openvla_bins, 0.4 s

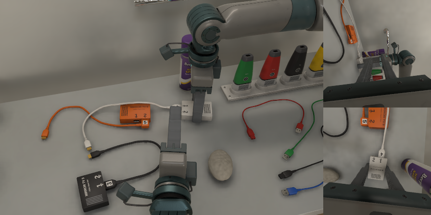R 94 5 898, 0 69 72, 6 -72 69, 54. L 30 24 738, 6 -71 70, 0 -70 -72, 32. Camera 662, 0 -70 -72

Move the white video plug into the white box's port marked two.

128 104 104 128 121 121 88 128 127 129 128 128 128 65
